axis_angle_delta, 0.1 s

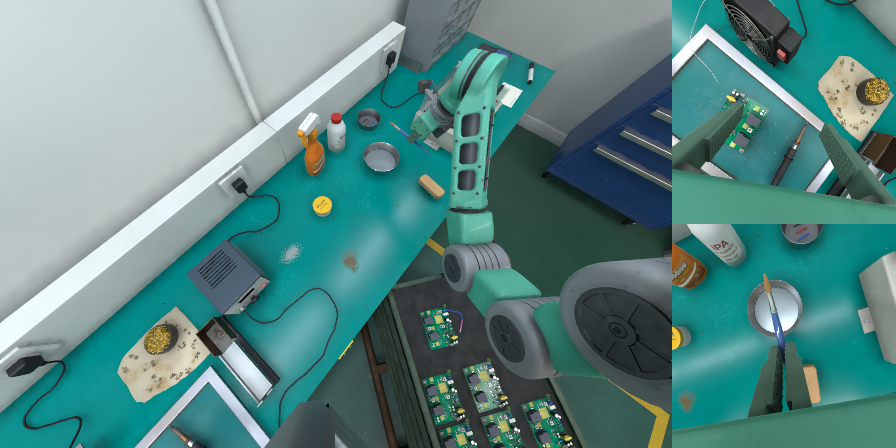R 385 -548 910, 31 -3 -95, -11 -99 0, 6. L 327 469 907, 38 18 -91, 44 -90 0, 104. Base. Camera 237 -44 1441, 24 -27 -93, -75 -66 0

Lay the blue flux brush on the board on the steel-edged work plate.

right position: -0.1 0.3 -0.1; gripper: 0.0
left position: 0.0 0.3 0.1; rotation: 0.90 -0.03 -0.44 0.1
base: -1.1 3.7 0.1
